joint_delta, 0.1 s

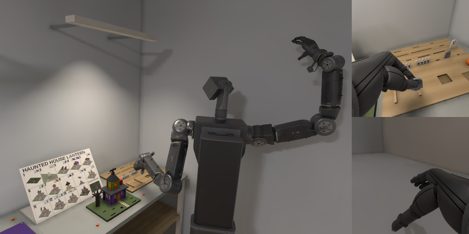R joints 38 109 59 85 128 -60 -17, 127 -361 960, 96 28 -6, -8 45 89, 81, tips 13 -10 103, 18 89 104, 3 90 105, -11 90 102, -24 88 86. L joints -37 0 51 128 33 -53 39, 252 479 132, 50 -17 -85, -37 -93 -3, 0, tips 12 -34 105, 13 -46 106, 6 -37 56, -8 -35 50, -18 -34 45. Torso joints 855. Base. Camera -1123 108 818, 97 11 -21, 12 -99 6

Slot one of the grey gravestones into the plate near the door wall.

Ri500500500m500500500r500500500l500500500 L337483528522636603472501t501491498i502508497m500500500r500500500l500500500 B500500500
